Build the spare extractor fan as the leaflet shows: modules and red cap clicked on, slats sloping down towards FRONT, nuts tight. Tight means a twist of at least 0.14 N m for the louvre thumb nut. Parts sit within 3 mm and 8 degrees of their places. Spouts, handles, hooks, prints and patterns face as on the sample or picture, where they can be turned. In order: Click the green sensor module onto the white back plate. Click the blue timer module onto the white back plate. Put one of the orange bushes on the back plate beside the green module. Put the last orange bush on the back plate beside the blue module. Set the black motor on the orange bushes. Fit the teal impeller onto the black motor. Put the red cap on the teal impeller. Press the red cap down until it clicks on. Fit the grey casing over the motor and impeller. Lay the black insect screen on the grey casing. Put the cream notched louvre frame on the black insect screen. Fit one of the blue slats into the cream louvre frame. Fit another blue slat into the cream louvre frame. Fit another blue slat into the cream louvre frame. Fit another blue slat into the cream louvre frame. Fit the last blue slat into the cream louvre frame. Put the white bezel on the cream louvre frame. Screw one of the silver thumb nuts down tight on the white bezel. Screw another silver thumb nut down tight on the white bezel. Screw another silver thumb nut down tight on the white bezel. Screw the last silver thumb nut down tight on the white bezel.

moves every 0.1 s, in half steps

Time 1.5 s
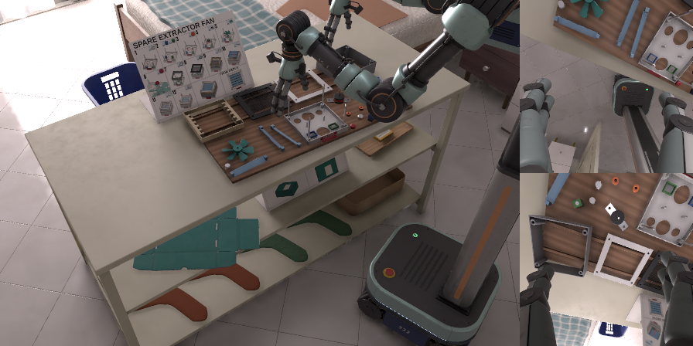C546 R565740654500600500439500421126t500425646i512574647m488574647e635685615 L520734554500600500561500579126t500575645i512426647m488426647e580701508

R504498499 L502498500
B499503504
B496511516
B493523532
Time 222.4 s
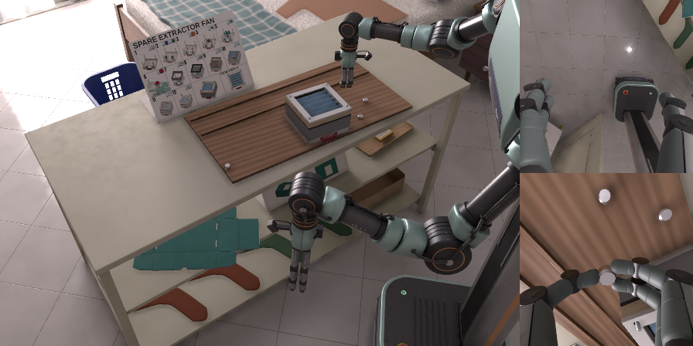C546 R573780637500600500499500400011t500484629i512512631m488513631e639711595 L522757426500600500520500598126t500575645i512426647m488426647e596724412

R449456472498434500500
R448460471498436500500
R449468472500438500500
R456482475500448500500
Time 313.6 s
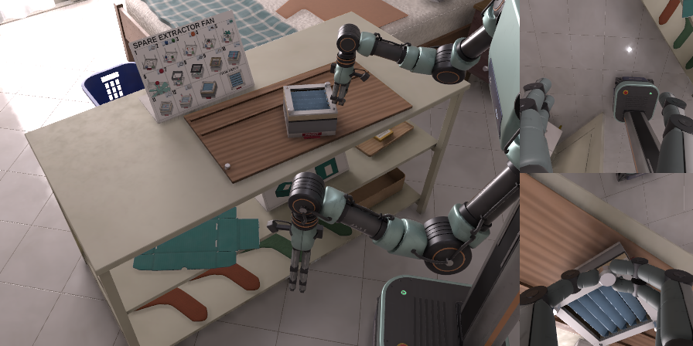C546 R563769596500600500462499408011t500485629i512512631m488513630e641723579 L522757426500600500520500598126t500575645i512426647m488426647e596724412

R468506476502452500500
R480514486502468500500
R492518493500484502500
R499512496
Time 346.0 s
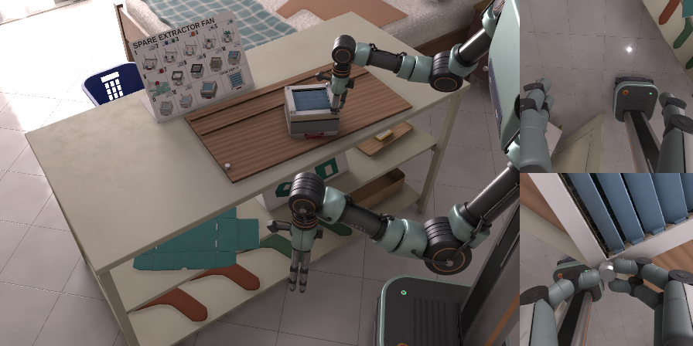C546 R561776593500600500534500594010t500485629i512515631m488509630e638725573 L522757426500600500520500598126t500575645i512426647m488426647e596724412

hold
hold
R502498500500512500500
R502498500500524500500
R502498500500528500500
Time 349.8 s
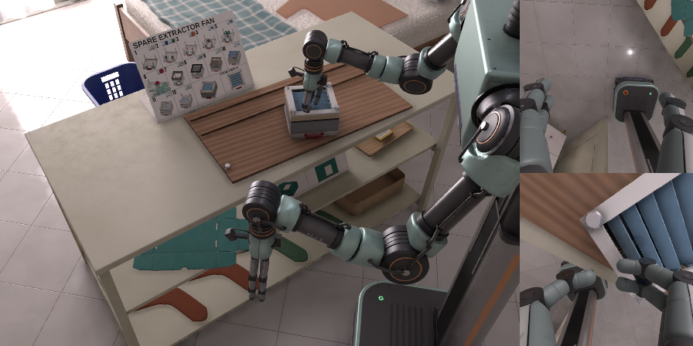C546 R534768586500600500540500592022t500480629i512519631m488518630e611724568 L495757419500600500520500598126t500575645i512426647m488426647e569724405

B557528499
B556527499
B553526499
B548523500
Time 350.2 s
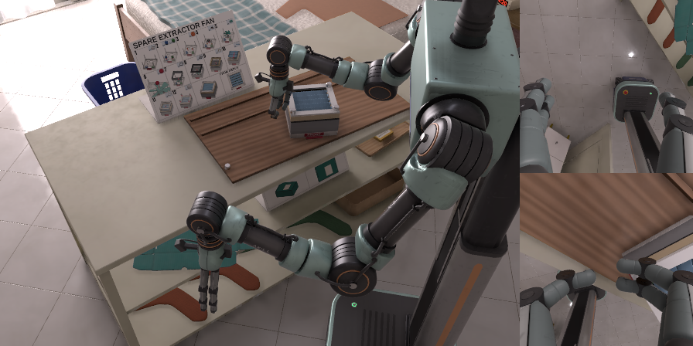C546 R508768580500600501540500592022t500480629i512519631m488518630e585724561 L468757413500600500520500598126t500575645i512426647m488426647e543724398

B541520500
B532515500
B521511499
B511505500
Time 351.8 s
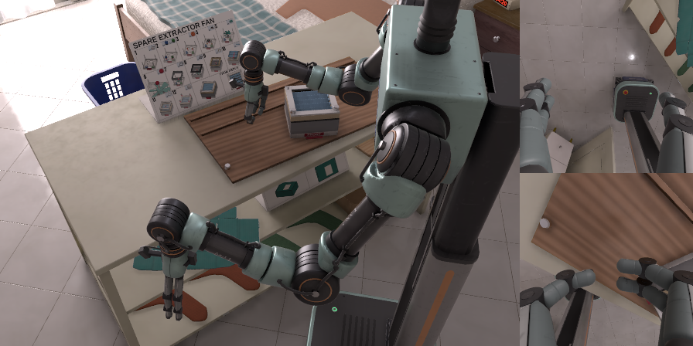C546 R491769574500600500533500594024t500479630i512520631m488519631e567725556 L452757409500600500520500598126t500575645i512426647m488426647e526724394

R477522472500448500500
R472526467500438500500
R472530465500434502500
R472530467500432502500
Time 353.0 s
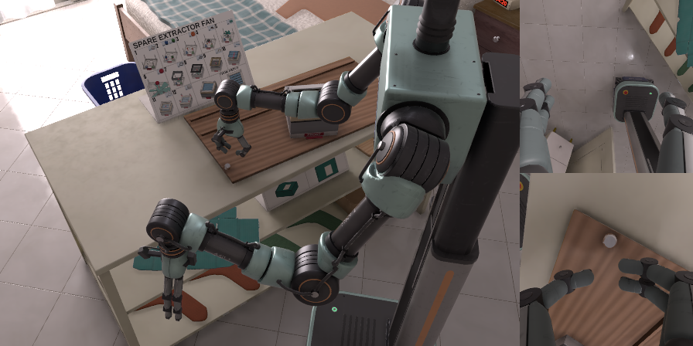C546 R472790554500600500410500544026t500478629i512521631m488521630e550724536 L452757409500600500520500598126t500575645i512426647m488426647e526724394

R478528476500444500500
R488524482500460500500
R493516489500476500500
R499508496500488500500
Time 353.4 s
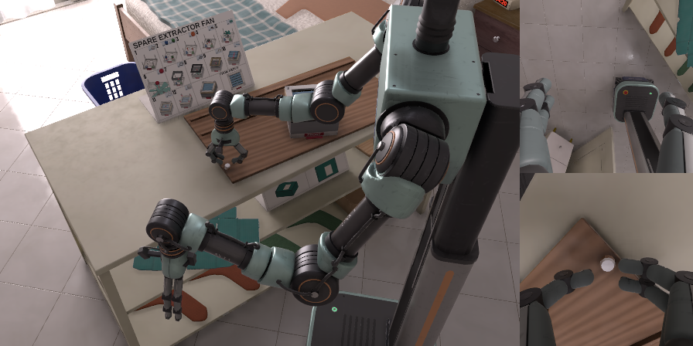C546 R469795550501600500401501514026t500478629i512521631m488521630e545721533 L452757409500600500520500598126t500575645i512426647m488426647e526724394

hold
hold
hold
R502504502500502502500
R502512502
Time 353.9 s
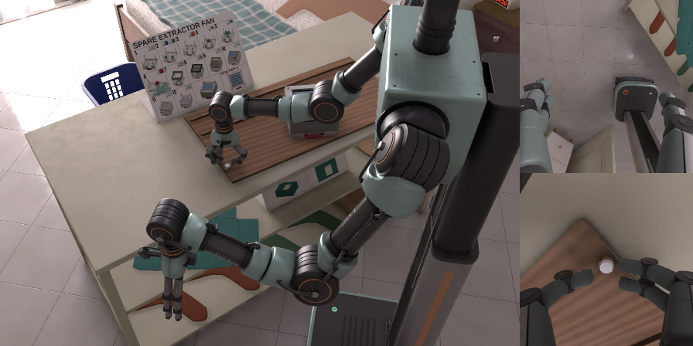C546 R468796550500600500401500513026t500478629i512521631m488521630e545721533 L452757409500600500520500598126t500575645i512426647m488426647e526724394

R502520500
R502522500
R502518500
R502512500
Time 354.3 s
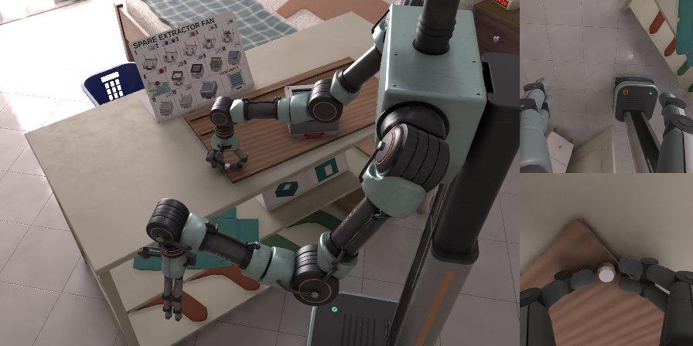C546 R468801550500600500401500513026t500478629i512521631m488521630e544720533 L452757409500600500520500598126t500575645i512426647m488426647e526724394

R502504500
hold
hold
Rt500505500i500495499m500496500
Rt500506500m500495500
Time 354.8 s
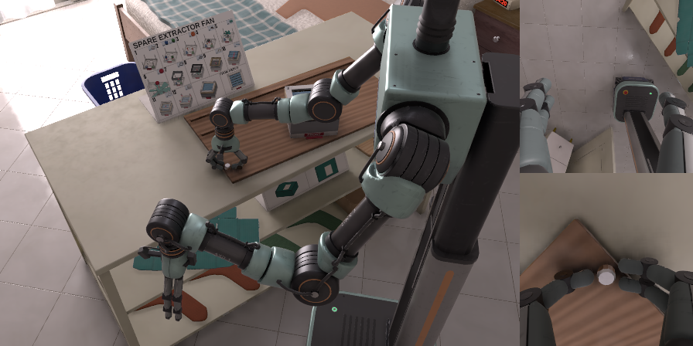C546 R468802550500600500401500513026t500478629i512521631m488521630e543720533 L452757409500600500520500598126t500575645i512426647m488426647e526724394

Ri500495500
Rt500504500i500495500m500495500
Ri500495500m500495500
Rt500502500i500495500m500495500
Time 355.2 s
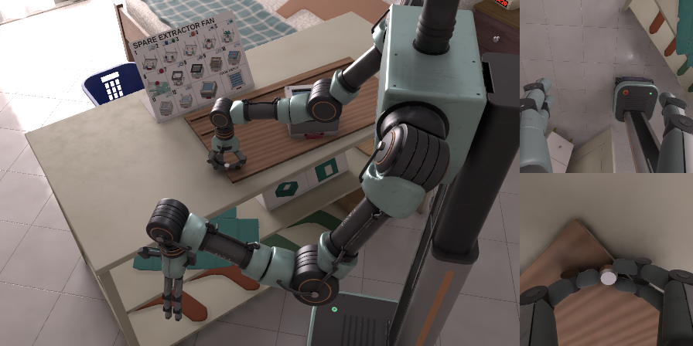C546 R468802550500600500401500513015t500484630i512515631m488516630e544720533 L452757409500600500520500598126t500575645i512426647m488426647e526724394

Rt500499500i500500499m500500499
Rt500501498i500499499m500499499
Rt500503497i500498498m500498498
Rt500504497
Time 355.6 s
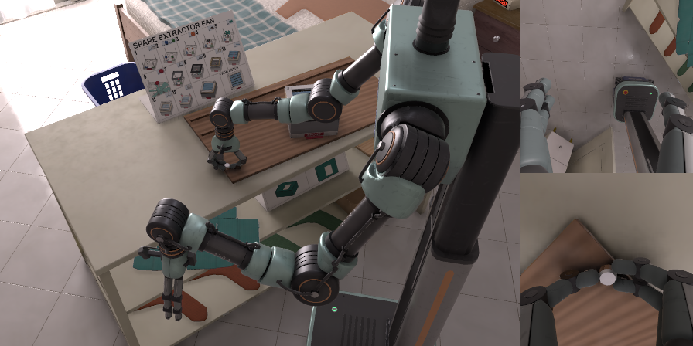C546 R468802550500600500401500513013t500484629i512514630m488514630e544720533 L452757409500600500520500598126t500575645i512426647m488426647e526724394

Rt500505498i500496499m500496499
Rt500504499i500496499
hold
Rt500504499i500496498m500496498
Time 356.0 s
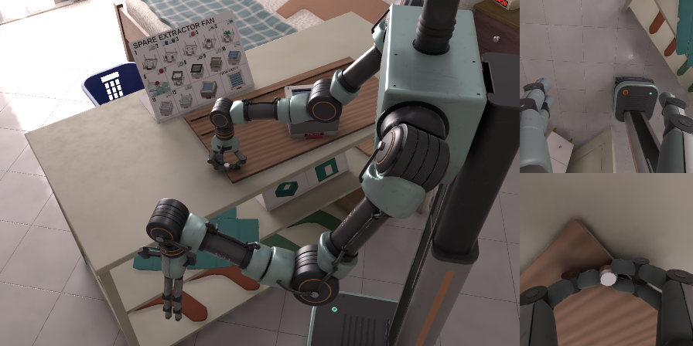C546 R468802550500600500401500513011t500485628i512513630m488514630e544720533 L452757409500600500520500598126t500575645i512426647m488426647e526724394

hold
R502496502
R502486502
R505472505500496500500
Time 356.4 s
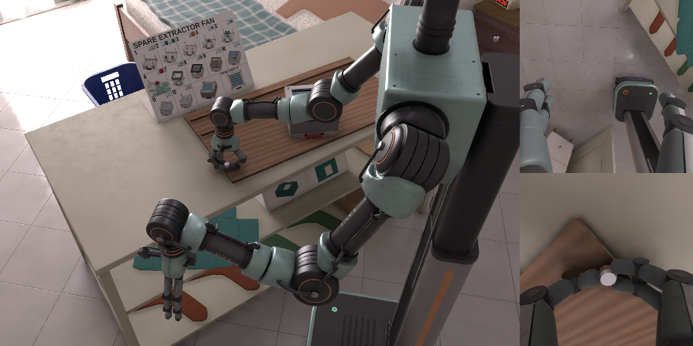C546 R468800550500600500401500513011t500485629i512513630m488513630e544720533 L452757409500600500520500598126t500575645i512426647m488426647e526724394

R514454515500486500500
R525442529500472500500
R540438552500460500500
R555444574500452500500
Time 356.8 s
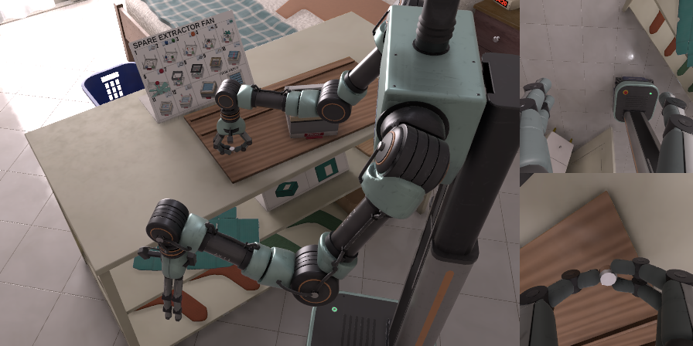C546 R475788559499600500401499489011t500485629i512513630m488513630e551724537 L452757409500600500520500598126t500575645i512426647m488426647e526724394

R567454588500446500500
R570464593500444500500
R573470598500444498500
R571474599500444498500
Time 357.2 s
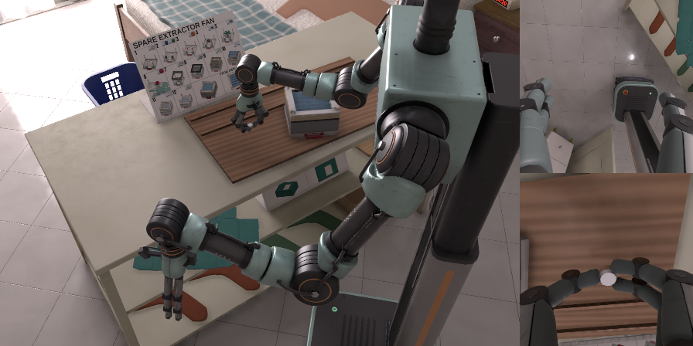C546 R489781579500600500413500450011t500485629i512513630m488513630e565725554 L452757409500600500520500598126t500575645i512426647m488426647e526724394

R570476595500446500500
R572474595500446500500
R572474595500446500500
R573474597500444500500
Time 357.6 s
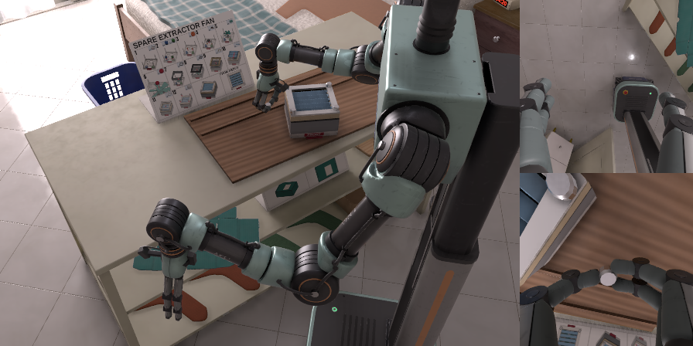C546 R505775600499600500441500419011t500485629i512513630m488513630e579717572 L452757409500600500520500598126t500575645i512426647m488426647e526724394

R570476593500446500500
R567478590500448500500
R561484579502454500500
R549490565502462500500
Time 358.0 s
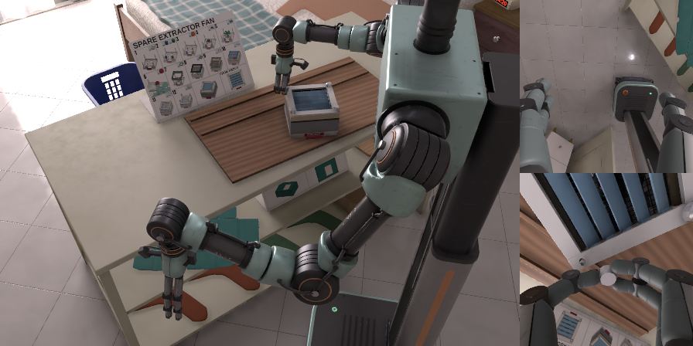C546 R518772619500600500473500404011t500485629i512513630m488513630e590705585 L452757409500600500520500598126t500575645i512426647m488426647e526724394

R534498544500474500500
R522504526500486500500
hold
R504498501
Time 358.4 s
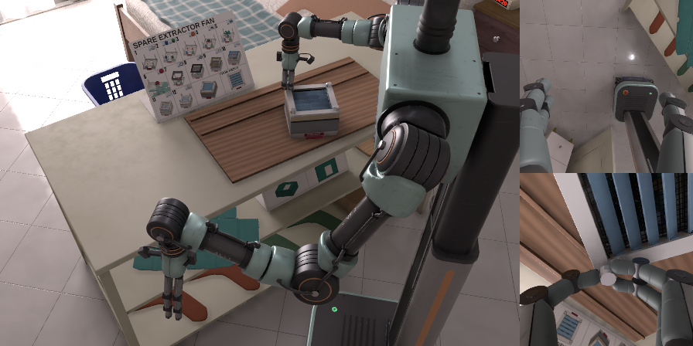C546 R521773624500600500483500402011t500485629i512513630m488513630e592702588 L452757409500600500520500598126t500575645i512426647m488426647e526724394

hold
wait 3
R501498496
R499498494i500495498m500495498
hold
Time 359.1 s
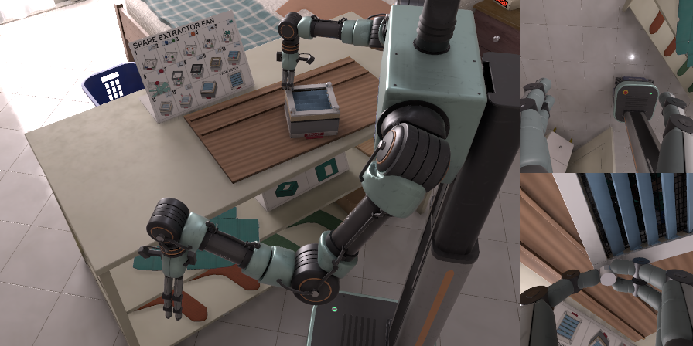C546 R521773624500600500482500402011t500485629i512513630m488513630e592702588 L452757409500600500520500598126t500575645i512426647m488426647e526724394

hold
hold
R502498500
R500500500
R500500498
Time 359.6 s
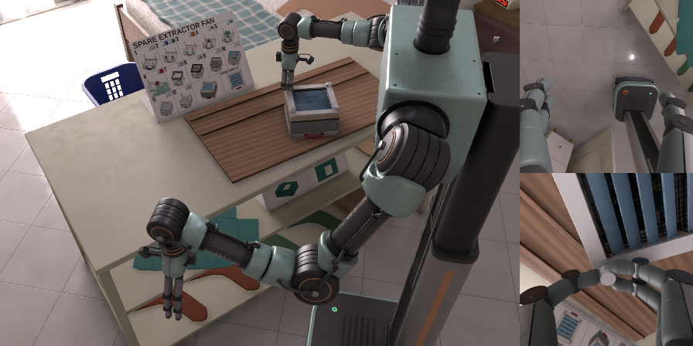C546 R521773624500600500482500402011t500485629i512512631m488513631e591702587 L452757409500600500520500598126t500575645i512426647m488426647e526724394

R500502498
R502504498
R502506498
R503508497
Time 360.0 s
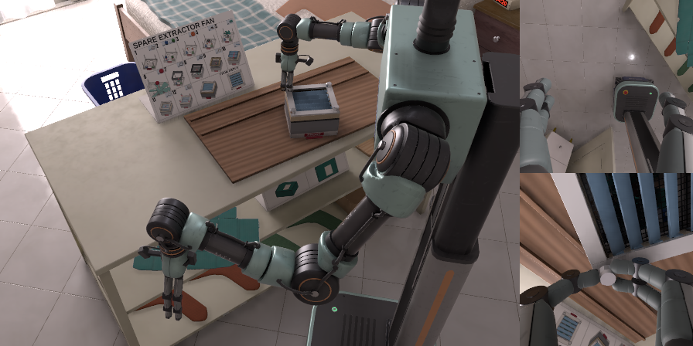C546 R521774624500600500482500402011t500485629i512512631m488513631e591703587 L452757409500600500520500598126t500575645i512426647m488426647e526724394

R503510497
hold
R502498498
hold
hold
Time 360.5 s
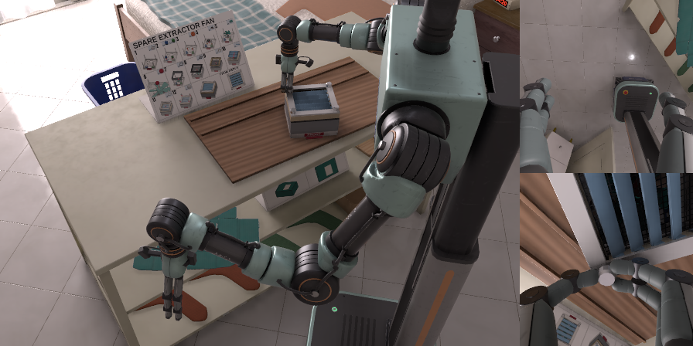C546 R521775624500600500482500402012t500484630i512512630m488513630e590704586 L452757409500600500520500598126t500575645i512426647m488426647e526724394

hold
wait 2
R502498500500506500500
R502498500500544500500t500506497m500495497
R502498500502584500500
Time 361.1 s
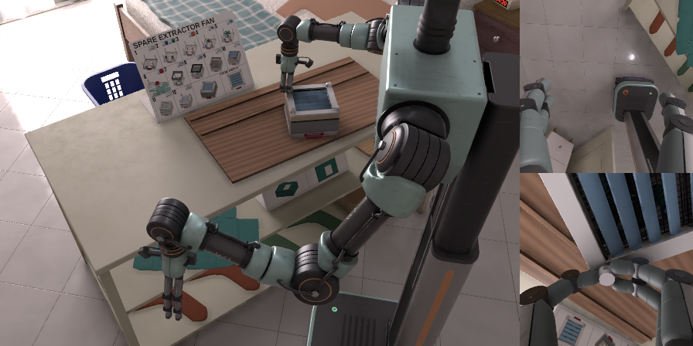C546 R521775624500600499469499405012t500484630i512512630m488513630e590704586 L452757409500600500520500598126t500575645i512426647m488426647e526724394

R502498500502602500500
R502498500500608500500m500494497
R502498500500606500500
R502498500500606500500
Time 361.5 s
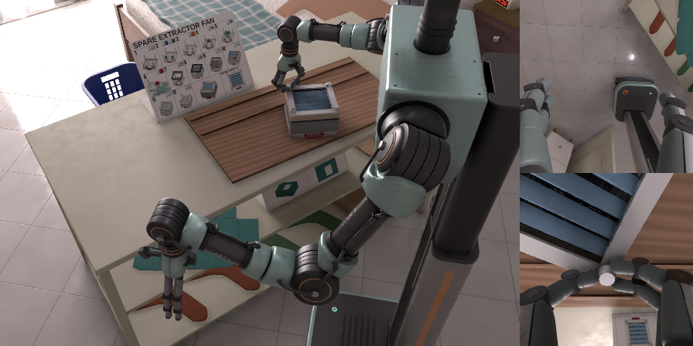C546 R521776624500600500417499445012t500484630i512512630m488513630e590704586 L452757409500600500520500598126t500575645i512426647m488426647e526724394

R502498500500608500500
R502498500500606500500
R502498500500606500500
R502498500500608500500
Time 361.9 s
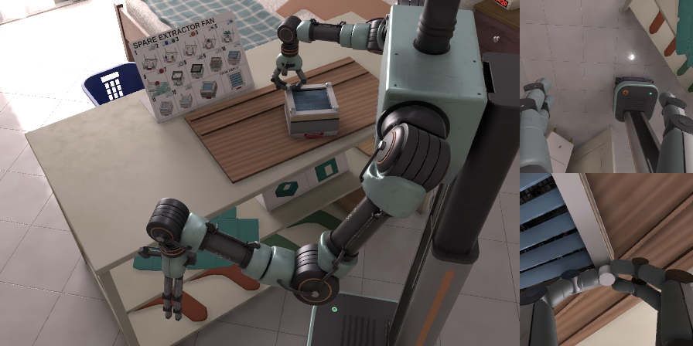C546 R521776624499600500405499531011t500484630i512512630m488513630e591704586 L452757409500600500520500598126t500575645i512426647m488426647e526724394

R502498500500606500500
R502498500500606500500
R502498500500606500500
R502498500498610500500
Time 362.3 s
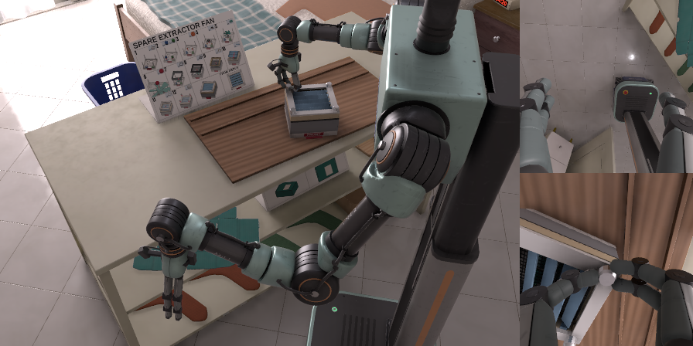C546 R521776624499600501455499589011t500484630i512512630m488513630e591704586 L452757409500600500520500598126t500575645i512426647m488426647e526724394

R502498500498606500500
R504498499500608498500
R503498497500608498500
R503498497498608500500
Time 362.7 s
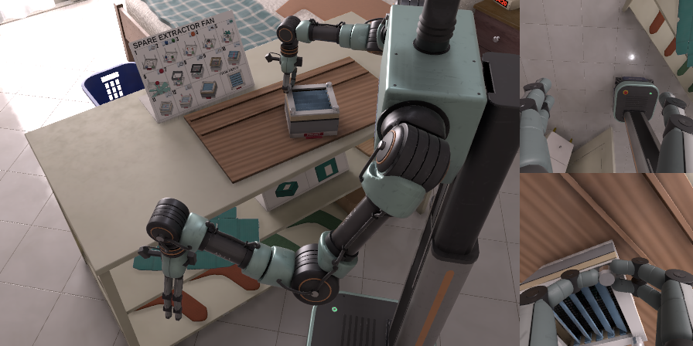C546 R521776624500600500532500595011t500484630i512512630m488513630e590704586 L452757409500600500520500598126t500575645i512426647m488426647e526724394

R503498497498608502500
R503498497500608500500
R503498497500608500500
R502498498500608500500t500505498i500497499m500496498
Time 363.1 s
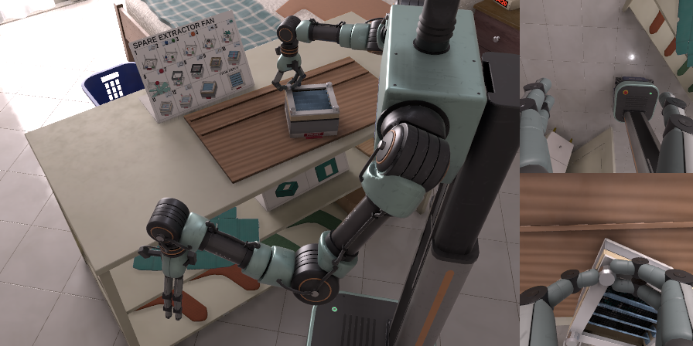C546 R521776624500600500590500544011t500484630i512512630m488513630e590704586 L452757409500600500520500598126t500575645i512426647m488426647e526724394

R501498496498608500500t500502499i500499499m500499499
R501498496498600500500t500499500i500501500m500501500
R503498497500564500500t500498500i500502500m500502500
R503498497t500496500i500504500m500504500
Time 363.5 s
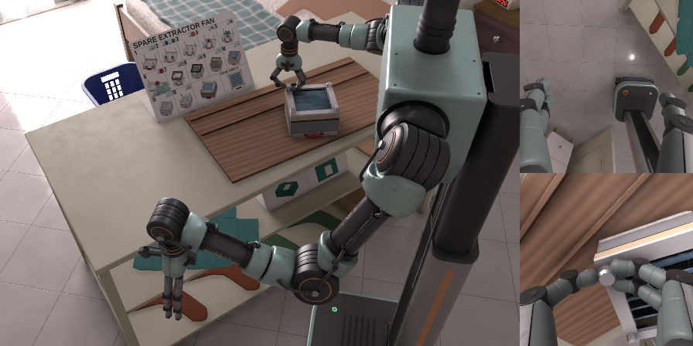C546 R521776624500600500598500478014t500483630i512513630m488514630e590704586 L452757409500600500520500598126t500575645i512426647m488426647e526724394

R502498498500504502500i500504500m500504500
Rt500497500
Rt500499500i500503500
R502496500502492500500m500501500
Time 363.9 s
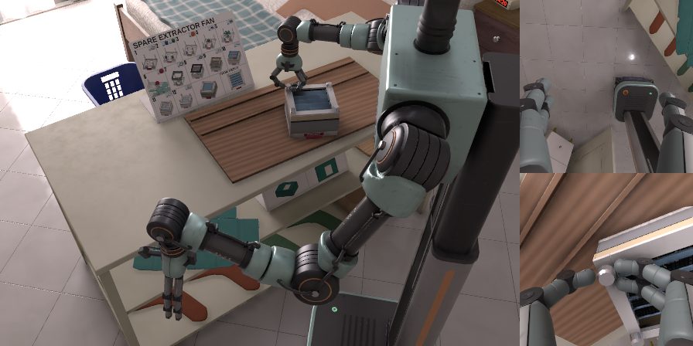C546 R521776624499600500597501476021t500479630i512517630m488518630e590704586 L452757409500600500520500598126t500575645i512426647m488426647e526724394

R502494500502456500500t500501499
R502494498500418500500
R503496497500400500500t500501500
R503496497500394500500
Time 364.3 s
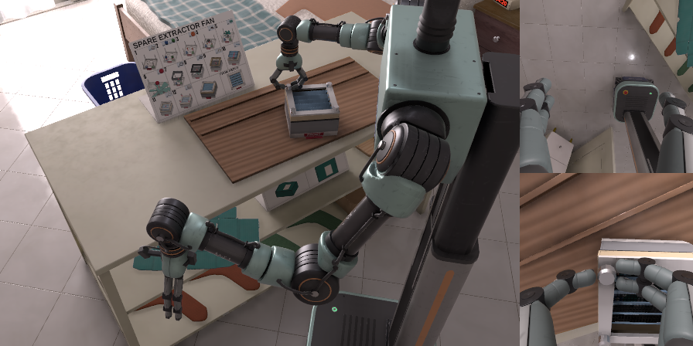C546 R521775624500600500599500516021t500480629i512518630m488518630e590704586 L452757409500600500520500598126t500575645i512426647m488426647e526724394

R502496498500392500500
R502496500500392500500
R502498498500394500500
R502498498500394502500
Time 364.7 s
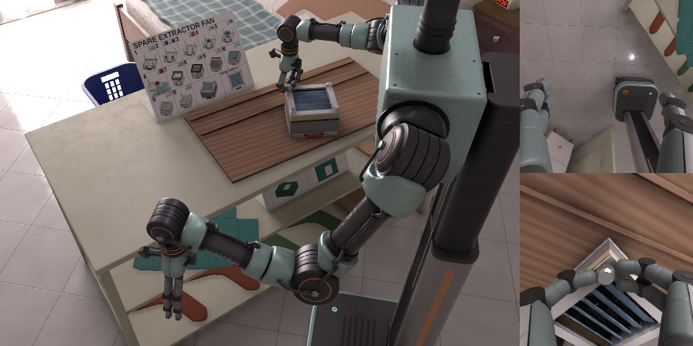C546 R521775624500600500549500587021t500480630i512518630m488518630e590704586 L452757409500600500520500598126t500575645i512426647m488426647e526724394

R502498498500396502500
R502498500500394500500
R502498498500394500500
R502496498500394500500
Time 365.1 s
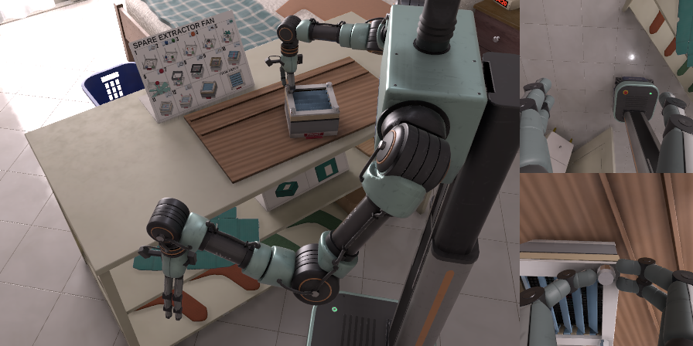C546 R521775624500600500474500596021t500480630i512518630m488518630e590704586 L452757409500600500520500598126t500575645i512426647m488426647e526724394

R502496498502394502500
R502496500502394502500
R504498499500394500500
R502498498500394500500
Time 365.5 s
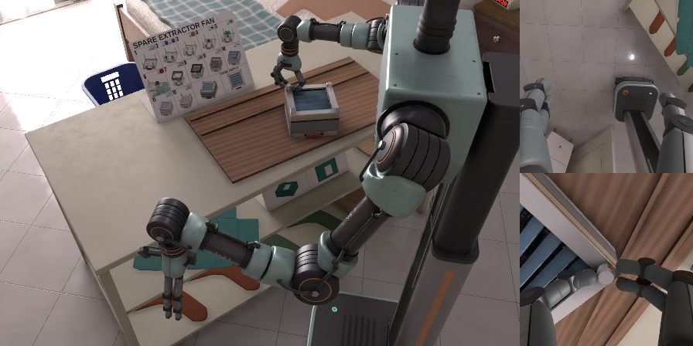C546 R521775624500600500413500549021t500480630i512518630m488518630e591704586 L452757409500600500520500598126t500575645i512426647m488426647e526724394

R501498496500396500500
R502498498500394500500
R502498498500394500500
R502496498500392500500
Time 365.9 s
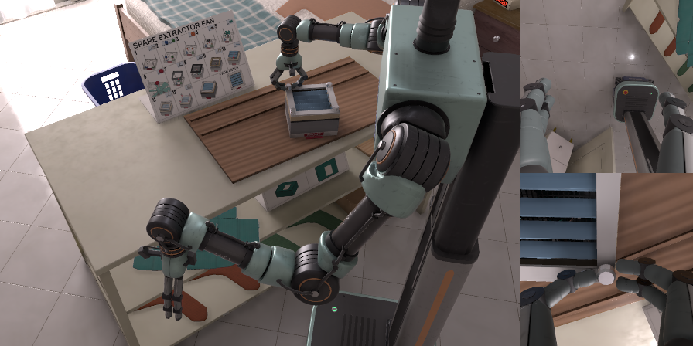C546 R521775624500600500401500484021t500480630i512518630m488518630e590704586 L452757409500600500520500598126t500575645i512426647m488426647e526724394

R502496498502392500500
R502496500502394502500
R504498499500396500500
R504498499500396500500
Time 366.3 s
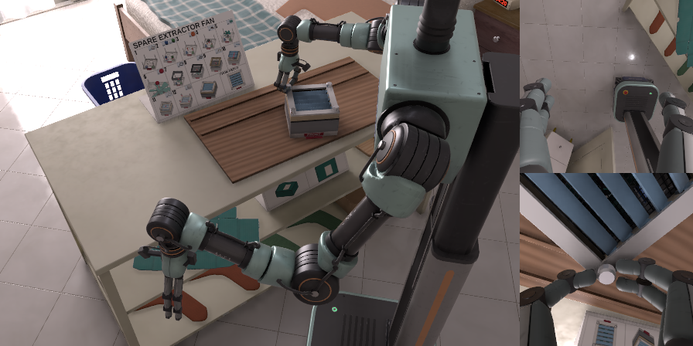C546 R521775624500600500451500413021t500480630i512518630m488518630e590704586 L452757409500600500520500598126t500575645i512426647m488426647e526724394

R502498498500394500500
R502496498500394500500
R502496498500394500500
R502498498500394502500t500504500i500496500m500496500
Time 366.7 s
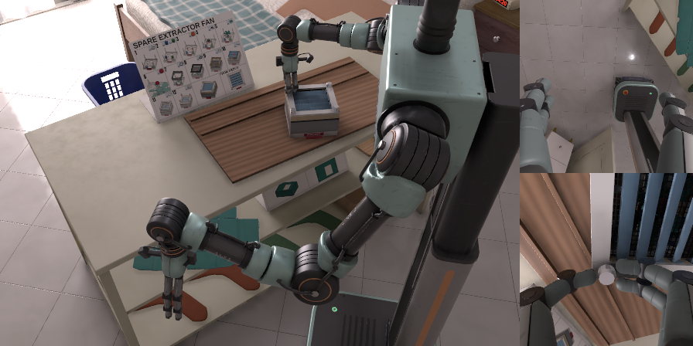C546 R521775624500600500527500404021t500480630i512518630m488518630e590704586 L452757409500600500520500598126t500575645i512426647m488426647e526724394

R502498498500396502500t500505500i500495500m500495500
R502498498502402500500
R502498498502438500500t500500499i500501500m500501500
R501498496500476500500t500502498i500500499m500500499
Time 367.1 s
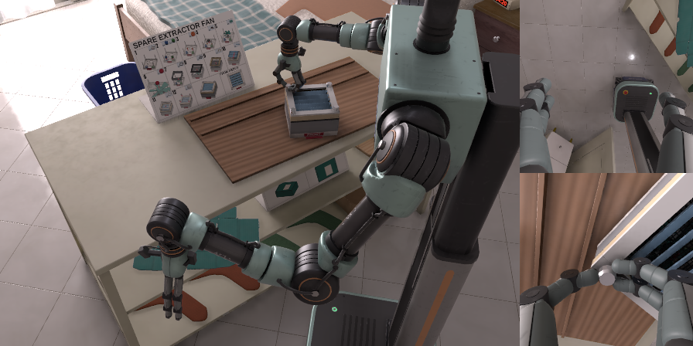C546 R521775624500600500580500440014t500483630i512514630m488514630e590704586 L452757409500600500520500598126t500575645i512426647m488426647e526724394

Rt500504496i500498498m500498498
Rt500503498i500498499m500498499
R503496497500508500500
R503496497500544500500t500501499i500501500m500500501
